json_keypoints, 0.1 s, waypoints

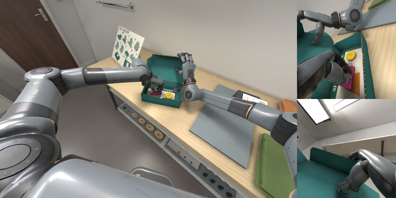R 721 -28 1002, 88 45 -14, 16 -1 99, 69, tips 18 4 123, 28 92 124, 6 88 124, -16 88 121. L 592 76 847, 1 0 -100, -51 86 0, 6, tips 17 -35 124, 24 -58 125, 6 -58 125, -14 -59 121. Base. Camera 121 18 1317, 64 16 -75, 24 -97 0
{"right": {"points": [615.3, -81.7, 1018.5, 714.4, -27.5, 958.4, 728.3, -28.4, 1046.2], "thumb": [17.7, 4.3, 123.5], "index": [27.7, 91.6, 124.3], "middle": [5.6, 87.9, 124.5], "ring": [-16.2, 87.7, 121.1]}, "left": {"points": [591.1, 75.5, 967.2, 585.7, 86.8, 847.2, 598.8, 64.6, 847.3], "thumb": [16.9, -35.5, 123.7], "index": [24.4, -57.6, 124.8], "middle": [5.6, -57.9, 124.9], "ring": [-13.6, -58.7, 121.1]}, "base": [0.0, 0.0, 0.000]}

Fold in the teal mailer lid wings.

{"right": {"points": [621.2, -82.0, 1011.0, 720.4, -28.3, 949.9, 734.5, -28.9, 1039.7], "thumb": [16.2, 3.8, 123.5], "index": [27.7, 88.2, 124.9], "middle": [5.6, 87.2, 124.5], "ring": [-16.3, 85.0, 121.1]}, "left": {"points": [593.2, 77.4, 955.9, 584.7, 90.3, 836.0, 599.9, 64.9, 835.8], "thumb": [17.0, -31.1, 124.8], "index": [24.5, -58.8, 125.4], "ring": [-13.7, -59.0, 120.8]}, "base": [0.0, 0.0, 0.001]}
